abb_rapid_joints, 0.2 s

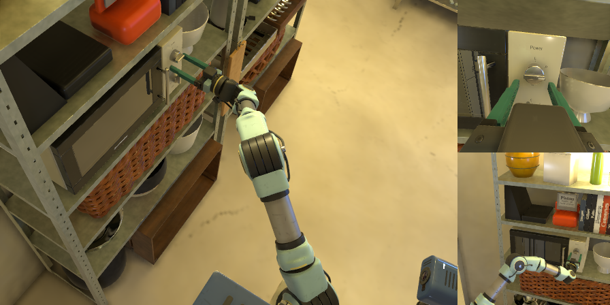R joints 26 48 -27 80 133 64 -128, 867 -555 137, 100 -1 1, -1 -100 0, 58. Torso joints 719. Camera 294 304 1217, 20 -51 -84, -85 -52 11
MoveAbsJ [26.3,48.3,-26.6,80.4,133.0,63.6,-128.0], vmax, fine, tool0;
g_MoveTo 57.6;
Set_torso [719.1];

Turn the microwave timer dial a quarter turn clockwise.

MoveAbsJ [27.0,51.5,-25.4,81.8,135.7,66.1,-132.2], vmax, fine, tool0;
